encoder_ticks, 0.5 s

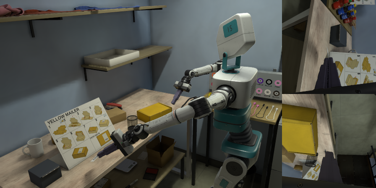R joints 86 51 -90 113 -83 45 -14, 474 -37 142, 21 67 -71, -95 31 0, 0. L joints 3 104 -35 83 54 -8 -32, 511 730 136, 77 35 -54, 51 18 84, 0. Torso joints 381. Base. Camera -276 1493 850, 53 -78 -35, -84 -54 -5
3031,2623,1030,3331,1107,2556,1887,0,2087,3234,1651,2997,2659,1955,1683,0,381,0,0,2048

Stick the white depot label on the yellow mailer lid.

3032,2626,1027,3342,1099,2553,1897,0,2419,3236,1375,3322,2093,1657,2172,0,382,0,0,2048
